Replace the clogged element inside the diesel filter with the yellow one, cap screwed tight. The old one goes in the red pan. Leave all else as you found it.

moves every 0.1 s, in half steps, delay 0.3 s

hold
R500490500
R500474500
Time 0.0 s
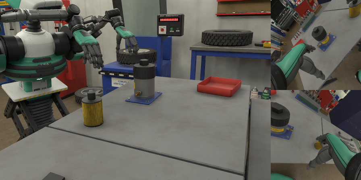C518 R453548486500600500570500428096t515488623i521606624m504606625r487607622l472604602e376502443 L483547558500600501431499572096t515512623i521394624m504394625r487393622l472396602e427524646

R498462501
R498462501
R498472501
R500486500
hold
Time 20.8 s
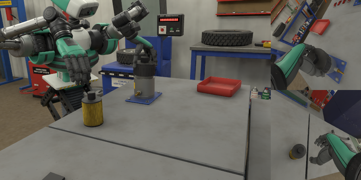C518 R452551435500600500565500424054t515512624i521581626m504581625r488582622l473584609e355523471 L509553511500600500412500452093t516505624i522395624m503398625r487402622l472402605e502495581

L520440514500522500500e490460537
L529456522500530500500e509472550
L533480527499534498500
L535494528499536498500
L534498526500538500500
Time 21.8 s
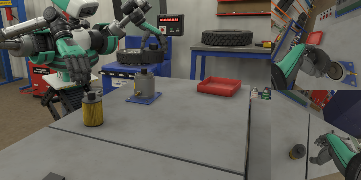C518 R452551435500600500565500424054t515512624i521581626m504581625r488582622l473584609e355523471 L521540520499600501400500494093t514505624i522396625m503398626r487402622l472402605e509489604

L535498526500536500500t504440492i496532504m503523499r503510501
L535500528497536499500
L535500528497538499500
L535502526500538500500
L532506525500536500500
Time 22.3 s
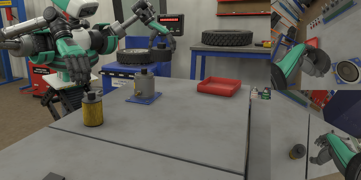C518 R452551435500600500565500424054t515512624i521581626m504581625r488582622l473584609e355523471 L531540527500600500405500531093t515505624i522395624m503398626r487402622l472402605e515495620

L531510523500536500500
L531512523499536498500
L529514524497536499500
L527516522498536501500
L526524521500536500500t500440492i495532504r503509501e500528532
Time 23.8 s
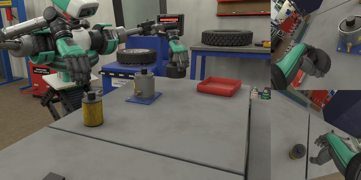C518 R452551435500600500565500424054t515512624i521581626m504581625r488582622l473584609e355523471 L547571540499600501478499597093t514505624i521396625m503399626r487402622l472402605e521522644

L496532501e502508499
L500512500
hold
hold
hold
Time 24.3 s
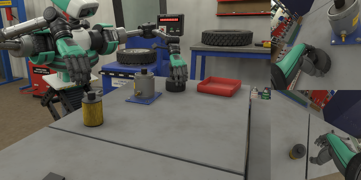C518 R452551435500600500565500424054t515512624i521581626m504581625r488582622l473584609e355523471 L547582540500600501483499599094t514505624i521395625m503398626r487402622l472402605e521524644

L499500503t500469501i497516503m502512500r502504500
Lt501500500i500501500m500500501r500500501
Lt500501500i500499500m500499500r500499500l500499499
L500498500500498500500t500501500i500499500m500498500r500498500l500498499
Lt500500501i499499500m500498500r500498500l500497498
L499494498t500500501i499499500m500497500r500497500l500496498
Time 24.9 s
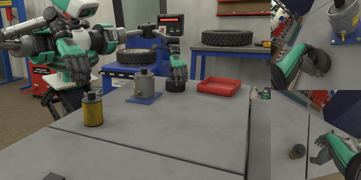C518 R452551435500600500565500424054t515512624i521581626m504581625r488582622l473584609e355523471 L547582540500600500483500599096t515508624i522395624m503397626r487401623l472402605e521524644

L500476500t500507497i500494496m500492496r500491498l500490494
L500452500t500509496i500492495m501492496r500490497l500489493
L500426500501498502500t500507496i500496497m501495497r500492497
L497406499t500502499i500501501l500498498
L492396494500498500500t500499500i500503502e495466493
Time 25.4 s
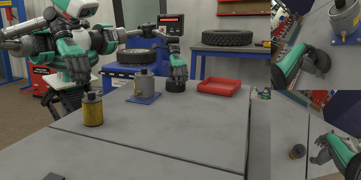C518 R452551435500600500565500424054t515512624i521581626m504581625r488582622l473584609e355523471 L547579540500600500482500598096t515514622i521390622m503391624r487394622l472393601e521523644

L483396487500498500500l499501500
L463408473500496500500l499500500
L443426458502494499500
L427452447502494499500
L416474440501494502500e499462456
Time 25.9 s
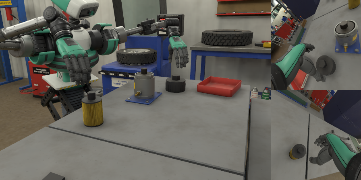C518 R452551436500600500565500424054t515512624i521581626m504581625r488582622l473584609e355523471 L545554538499600500480500598096t515517620i521389621m504388622r487389619l473392600e520515642

L413490437501494502500e497460450
L413498437498492501500e495462444
L413508439500492500500e494466441
L419514444500494500500e492470441
L436520457498496501500e492478452
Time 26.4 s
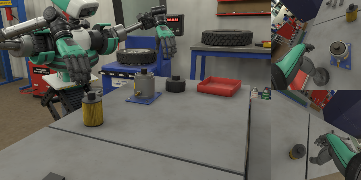C518 R452551435500600500565500424054t515512624i521581626m504581625r488582622l473584609e355523471 L524545523500600501473499596096t515517620i521389621m504388622r487389619l472393600e520505629

L459526472
L480518486498498501500
hold
Ll499497498
hold
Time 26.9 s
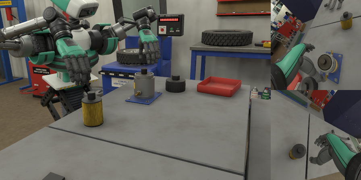C518 R452551435500600500565500424054t515512624i521581626m504581625r488582622l473584609e355523471 L508550511500600501469500595096t515517620i521389621m504388622r487389619l472393600e518500618

Ll500498499
hold
hold
R513508514 L499502503t500495503i500506503m500506503r500506502l500508505
R529516528 L499506503t500490504i500512504m500511503r500512502l500512507
R535518534 L501510502t500489504i500513504m500512503r500512502
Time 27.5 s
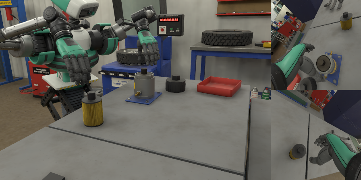C518 R452551435500600500565500424054t515512624i521581626m504581625r488582622l473584609e355523471 L508550511500600500469500595096t515517620i521389621m504388622r487389619l472390599e518500618

R532516531e522492497 L500514500t500489502i500509502m500511501r500510501
R519510519 L500518500i500508500m500512500r500511500
R506502506 L499520503i500511500m500511500r500512500l500499500
L501522502t500496500i500510500m500511500r500511500l500492496
L500520500t500491500i500511500m500512500r500512500
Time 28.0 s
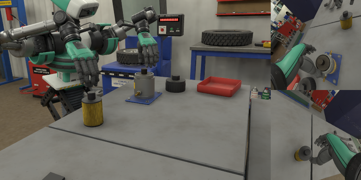C518 R459555442500600500565500424054t515512624i521581626m504581625r488582622l473584609e359522470 L508553511500600500469500595084t515503625i521404626m504405626r487405622l472402606e519501618

L500520500t500488500i500511500m500512500r500512500
L498518501t500489500i500511500m500512500r500512500
L498512501t500489500i500512500m500513500r500512500
L500506500t500490500i500513500m500513500r500512500
Lt500490500i500513500m500513500r500513500
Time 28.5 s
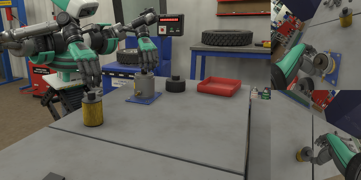C518 R459555442500600500565500424054t515512624i521581626m504581625r488582622l473584609e360522470 L508558512500600500469500595057t515493625i521420626m504421626r487422622l472395602e519503618

Lt500490500i500512500m500506500r500506500
L500500500t500490500i500507500m500506500r500506500
Lt500490500i500501499m500501499
Lt500489500m500500499
Lt501491497i500511497m500505498r500505500l500501501
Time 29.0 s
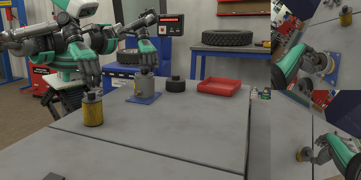C518 R459555442500600500565500424054t515512624i521581626m504581625r488582622l473584609e360522470 L508560511500600500469500595026t515478625i521436627m504437626r487438622l472395602e520503618

Lt503472489i499523493m500512496r500505500l500502501
L500500500t506457475i498533485m501518492l500503502
Lt507452471i497534483m501517491l500501501
Lt507451471i497534483m501517492r500502500
Lt507452472l500502501
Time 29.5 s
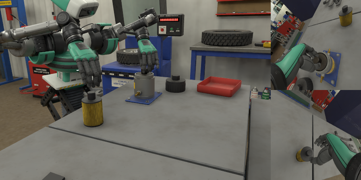C518 R459555442500600500565500424054t515512624i521581626m504581625r488582622l473584609e360522470 L508560511500600500469500595017t515472624i522438626m503440625r487446622l472397603e520503618

Lt507456475i497532484l500503502
Lt506461480i497529487m504515493
Lt506464483i498527489m504513494l500503501
R501502502t500503500i500497500m500497500r500497500l500498500 L501498502503500501500t504470487i498524491m503512495l500501500
R499510503t500505500i500495500m500495500r500495500l500496500 L498490501t502477491i498521492m501510496l500499499
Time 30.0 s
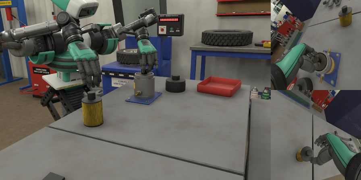C518 R459555442500600500565500424054t515512624i521581626m504581625r488582622l473584609e360522470 L508560512500600500469500595016t514470624i522438626m502440625r487447622l472401605e520503618

R497524503m500495500r500495500l500496500 L496480501t502476491m501511495l500492496
R496536506t500505500i500495500m500495500r500495500l500496500 L496468499t502477492i493519492
R496544506t500504500i500494500m500495500r500495500l500496500 L496460501t503478492
R497540503t500504500i500494500m500495500r500495500l500496500 L496458501t504477492l500501500
R497530503t500504500i500494500m500495500r500495500l500496500 L497458503t504475491m502512495l500502501e492484503
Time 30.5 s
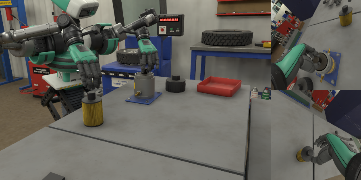C518 R459560443500600500565500424044t515517625i521576626m504575625r488576622l473579609e358524470 L508558511499600501469499595016t514471624i524439627m503439626r487447622l472396602e519503618

R499516503t500504500i500494500m500495500r500495500l500496500 L499458503t504472489i498522491m502512494l500501500e491482503
Rt500504500i500494500m500495500r500495500l500495500 L498458501l500498499
Rt500505500i500494500m500495500r500495500l500495500 L496454501m502513494
Rt500505500i500494500m500495500r500495500l500495500 L496454501i496522490
Rt500505500i500494500m500495500r500495500l500495500 L496456501
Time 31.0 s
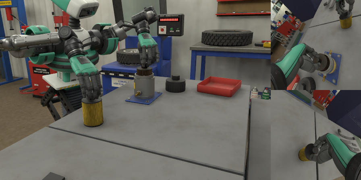C518 R459567443500600500565500424030t515523625i521567626m504568625r488569622l472573609e358527470 L508551512499600501469499595017t515471624i523439627m503439626r487447622l472397602e518500618

Rt499500500i500498500m500495500r500495500l500495500 L496460501
Ri500499499m500495500r500495500l500495500 L497462503t504470488i501523491l500501501
Rt500504499i500496499m500499500r500494500l500494500 L497464503t503466485m501514493
Rt501513497i500492498m500499499r500494500l500492500 Li502524490
Rt502520495i499489497m500498498 L497486503l500502501
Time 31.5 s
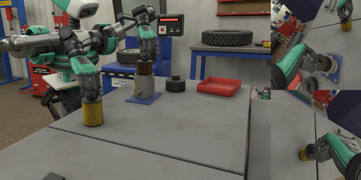C518 R459567443500600500565500424022t515525625i521563626m504561626r488562622l472565609e358527470 L508543511499600501469499595018t517472624i516439626m504440626r487447622l472394601e517498618

R498498501t502521494i499488496m500496497 Lt501467486i497521491
Ri499487496m500495498 L502500499500500500500i499520491
Rt502520494 Lt501468486l500499499
hold
R498498501i499486495
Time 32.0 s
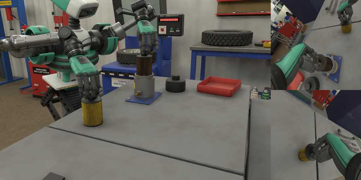C518 R459567443500600500565500424019t515527624i521562626m504561625r488555622l472557609e358527470 L508539512499600501469499595016t516472624i519441626m503440626r487447622l472397603e517498618

Rt503520494i499485495m501494498 Lt501466485l500498499
hold
R500498500t503521494 Lt501465484i504521491
hold
L498498501
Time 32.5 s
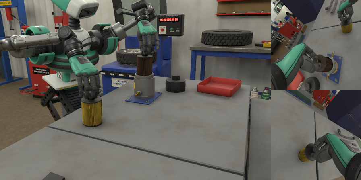C518 R459567443500600500565500424019t515528624i521562626m504561625r488555622l472557609e358527470 L508539512499600501469499595017t516472624i516441625m503440626r487447622l472395601e517498618

L498496501t499470488i501519493m502514494
L498492501t499473490i501517493m502513494
L500488500t499475491i501516494
L500486500t500477492i500514495m500513494
L501490502t501477493i499512496
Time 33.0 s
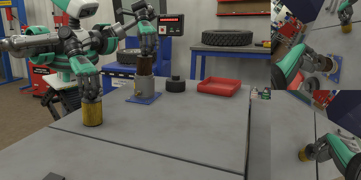C518 R459567443500600500565500424019t515528624i521562626m504561626r488555622l472557609e358527470 L508539511499600500469499595017t514472624i520442626m504438626r487447622l472394601e517498618

L499494503t502478493i499510496
Lm501512495
Lt503478493
Li499509497
L497502499t503479494
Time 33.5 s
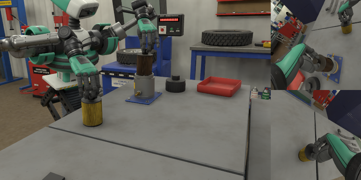C518 R459567443500600500565500424019t515528624i521562626m504561626r488555622l472557609e358527470 L508537512499600500469499595017t512473624i521443625m504438626r487447622l472394601e517497618

L497506497
L495512498e499498498
L496516499e499498498
L497516499t504479494e502502499
L500518500e502504499
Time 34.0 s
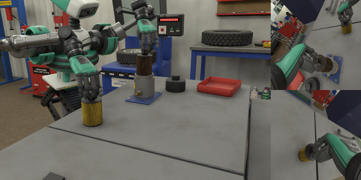C518 R459567443500600500565500424019t515528624i521562626m504561626r488555622l472557609e358526470 L507539511499600501469499595017t512473624i521443626m504438626r487447622l472394601e517497617

L500516500e502504499
L499516503e502504499
L499518503t504479494e502504499
hold
hold
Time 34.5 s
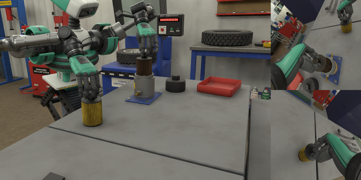C518 R459567443500600500565500424019t515528624i521562626m504561626r488555622l472557609e358526470 L507541511500600500469500595017t513473624i521443626m504439626r487447622l472394601e517498618

hold
L502512499
L502516499t502489497i500504498m500505498
L500510500t500499500i500499500m500501500
L500506500t500501500m500499500r500499500l500499499
L500504500500498500500t499501500i500498500m500498500r500498500l500498499
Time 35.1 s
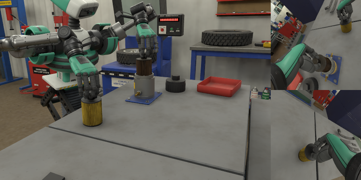C518 R458567443500600500565500424019t515528624i521562626m504561626r488555622l472557609e358527470 L507542511500600500469500595017t514474625i521444625m504440625r487447622l472394601e517498618

L501502502500498500500t500501500i500498500m500497500r500497500l500497498
Rt504521494m500493497 L504498505t500501500i500497500m500497500r500496500l500497498
L506498506t500507499i500487500m500490500r500488500l501494496
L508498506500502500500t500510500i500482500m500487500r500483500l499488490
Lt500507500r501486500l499490492
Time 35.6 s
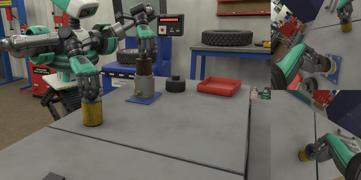C518 R459567443500600500565500424019t515528624i521562626m504561626r488555622l472557609e358527470 L507543511500600501468499595023t515477625i521441625m504437625r487445622l472393600e517498618

Lt500502500i500493500r500488500l499495496
L500500500t501498500l500501501
Ll500503503
Ll500504503
Lt500499500l500504503
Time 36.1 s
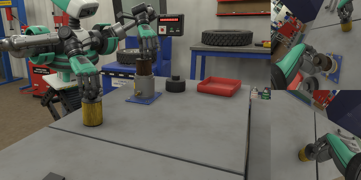C518 R459567443500600500565500424019t517528625i521562626m504560625r488555622l472557609e358526470 L508543512500600501469499595046t514485624i521424625m504424626r488426622l471383592e517499619

Rt501521494i499484495m500494497 Ll500504503
Ll500503503
Ll500504503
Ll500504503
Lt500499500i500503500m500503500r500504500l500502501
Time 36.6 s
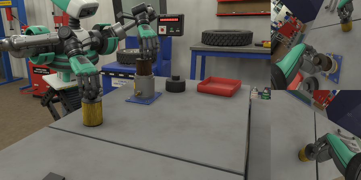C518 R459567443500600500565500424019t516528625i521562626m504560625r488555622l472557609e358526470 L508543512500600501469499595044t515483625i521424625m504424626r487423622l471389598e517499619

L499496503t500493500i500508500m500509500r500509500l500505503
L497494503t500490500i500512500m500512500r500513500l501508505
L497494503t500490500i500512500m500513500r500513500l501508505
Lt500490500i500511500m500506500r500506499l501506503
Lt500502500i500505500m500506500r500505499l500506503
Lt501491497i499505498m500503498r500504500l500509504
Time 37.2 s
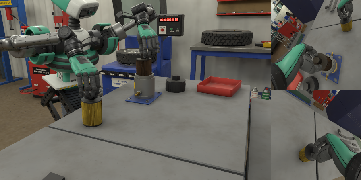C518 R459567443500600500565500424019t516527625i521562627m504560625r488555622l472557609e358526470 L508542512500600501469499595024t515475625i521435625m504436626r487436622l472399604e517499619

Lt503469488i499515494m500509496l500513503
Lt506452474i499524488m500513493l501516502
Lt507450471i499527487m501515493l501517500
Li497529486m501518492r500501500l500516500
Lm502519491r500502500l500517500
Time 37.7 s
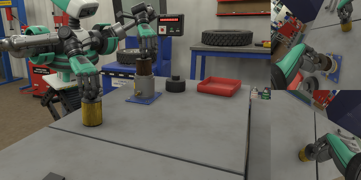C518 R459567443500600500565500424019t516527625i521562627m504560625r488555622l472557609e358526470 L508542512500600501469499595019t516472624i521438625m504438625r487442622l472413609e517499619

Lm501520490l500516500
L501496502t507455473
L498490501t507457475i498529486m501520491
L500482500t507459478i498528487
L498476501t506462480i498527488m504518492
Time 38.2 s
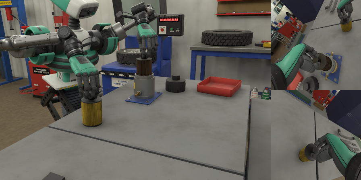C518 R459567443500600500565500424019t516527625i521562627m504560625r488555622l472557609e358526470 L508542512500600500469500595017t515468623i522437625m502436626r487444622l472439609e517499619

L499476503t505464482i499525489m503517492
Lt504466484i498524490
Lt503468486i498523491m501516493
L500498500t503468486i501522491m501515493
Lt502469486i501522491
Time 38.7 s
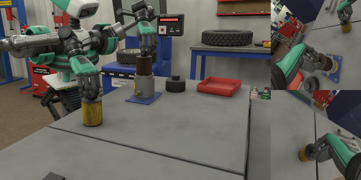C518 R459567443500600500565500424019t516527625i521562627m504560625r488555622l472557609e358526470 L508539512500600500469499595017t516469623i519437625m504437626r487444622l472442609e517498619

R498492501t501522493i499484494m501495498 L498490501t501473489i501519493m501513494
R498482501 L498476501t501476491i501517494
R499462503 L503462501t500478492m500512495e491484499
R499440503t502522493 L508454504500498500500t500479493i499516494
R502418506 L526462508500494500500t500480493i499515495m501511495
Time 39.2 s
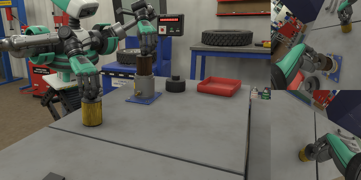C518 R459566443500600500565500424019t515527625i522562626m504560625r488555622l472557609e358526470 L507538512500600501469499595018t516470624i521437626m504437626r487444622l472442609e516497619

R506400511500498500500 L556476514500488500500i499514495
R514396523500494500500e528460501 L584488522500482500500t501480494i499513496
R526402540498490501500e535456505 L598496525500478500500t501481494m500510496
R542422560498486501500 L600498527499478498500
R554448576501480502500 L600502527500476500500i500512496e505512513
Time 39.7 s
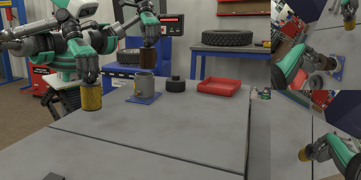C518 R459547444500600500566500425019t514528625i522562626m504561625r488555622l472557609e362519471 L516529514499600501463499593018t515471624i521438625m504437626r487444622l472442609e516496621

R561468585500478500500t504522493i498484494 L600500525502476499500e503506508
R563488588500478500500 L600504525501478497500e505510502
R563498590500478500500 L600510527499478498500t500481494e506512500
R566500591500476500500 L598516527499478498500e506510498
R566498591502476499500 L598520525500478500500e506512494
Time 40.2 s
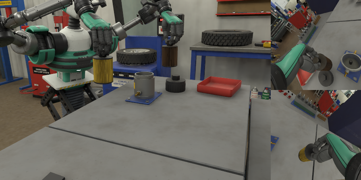C518 R474531464499600499578500438019t515528625i521562626m504561625r488555622l472557609e375511472 L545530522499600501443499582018t515472624i522438626m503438626r487444622l472442609e518499623

R566498591502476499500 L595524524500478500500e508514487
R565500590500476500500 L595528524501478497500e507514483
R565500590500476500500 L595528524501478497500e507516478
R565498590501478497500 L595526524499478498500e508516474
R563498588501478497500 L595526524499478498500e506514464
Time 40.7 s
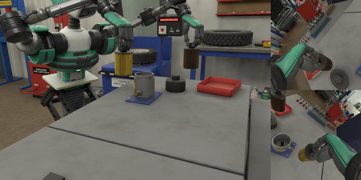C518 R492532488499600499590501456019t516528625i521562626m504561625r488555622l472557609e392508475 L571536528499600501427499569018t515472624i522439625m503438626r487444622l472442609e519503621

R552504577500480500500 L591532525499478498500
R538512555500486500500 L582542522500480500500
R521512531499492498500 L562546514499486498500
L532544506499492498500
L510532503t502481495
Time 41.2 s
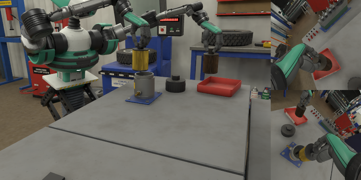C518 R507533509499600499596501474019t516528625i521562626m504561625r488555622l472557609e408507483 L596545535499600501415499553018t514472624i522439625m504438626r487444622l472442609e521509611

hold
L498500501
hold
R500498500
hold
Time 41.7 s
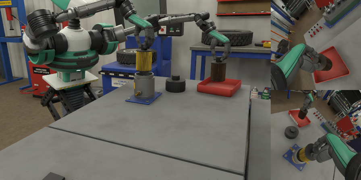C518 R508534510500600499597500475019t516528625i521562626m504561625r488555622l472557609e409507483 L601552536499600500413499550018t515472624i522439625m504438626r487444622l472442609e522512610

hold
hold
hold
hold
L498496501
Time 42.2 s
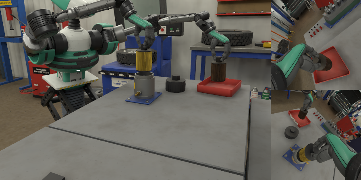C518 R508534510500600499597500475019t516528625i521562626m504561625r488555622l472557609e409507483 L601552536499600500413499550018t515472624i522439625m504438626r487444622l472442609e522512610

hold
L498496501
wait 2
R501508502 L498518501
R503518503 L498538501
R503524503 L499550503
R501524502 L498546501e505508507
R497524499 L498538501
R496522499 L498524501
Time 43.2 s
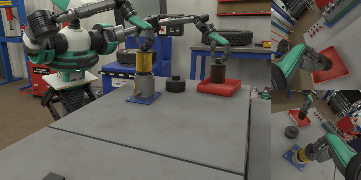C518 R509537511500600499597500475019t516528625i521562626m504561625r488555622l472557609e409508483 L600557536499600500413499550018t515472624i522439625m504438626r487444622l472442609e523514612

R496514499t502522494i499483494 L498512501
hold
R500498500
hold
L498504501
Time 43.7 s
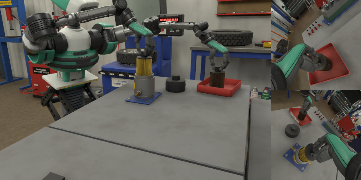C518 R508542511500600499597500475019t515528625i521562626m504561625r488555622l472557609e408510482 L600564536500600500414500550018t515472624i522439625m504438626r487444622l472442609e524516612

R500500500 Lt502486496i499509497m501508497
R500514500 L499504503t501495499i499503499m500503499
R499532498 L499502503t500501500i500499500m500499500r500499500l500499500
R497546499 L498500501t500501500i500499500r500498500l500498500
R495566498 L498500501502502499500t500502500i500498500m500498500r500497500l500497500
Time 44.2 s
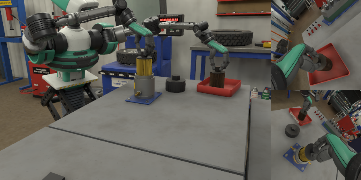C518 R508542511500600499597500475019t515528625i521562626m504561625r488555622l472557609e408511481 L600564536500600500414500550019t515472624i522439625m504438626r487444622l472442609e524516612

R497574499 Lt500502500i500498500m500498500r500497500l500497500
R499572498 L502496499t500505500i500493500m500493500r500493500l500493500
R501564497 L504478499t500509500i500488500m500489500r500486500l500487501
R499554498 L499458498500502500500t500513500i500485500m500485499r500481500l499485501
R499548498 L480444498500510500500t500516500i500484500m500484499r500478500l500478500
